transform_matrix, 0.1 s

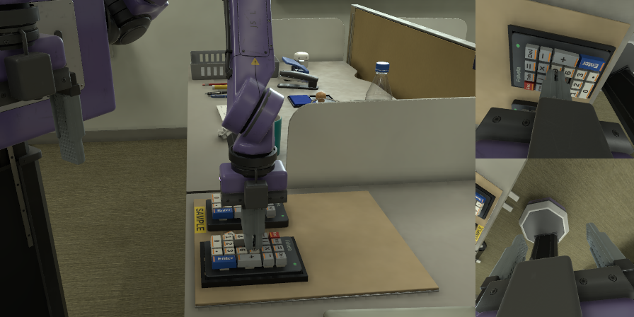R 384 -175 271, 0 0 -100, 0 -100 0, 94. L 455 125 52, 1 1 -100, -76 -64 -1, 4. Base. Camera 794 -404 466, -52 75 -40, 82 57 -1
right matrix: 1.000 0.001 0.003 0.384 0.001 -1.000 0.002 -0.175 0.003 -0.002 -1.000 0.271; gripper: 0.094
left matrix: 0.645 -0.764 0.007 0.455 -0.764 -0.645 0.007 0.125 -0.001 -0.009 -1.000 0.052; gripper: 0.004
base: 0.000 0.000 0.000

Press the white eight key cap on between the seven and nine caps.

right matrix: 1.000 0.001 0.001 0.386 0.001 -1.000 0.001 -0.175 0.001 -0.001 -1.000 0.270
left matrix: 0.645 -0.764 -0.001 0.452 -0.764 -0.645 0.007 0.126 -0.006 -0.004 -1.000 0.059; gripper: 0.007
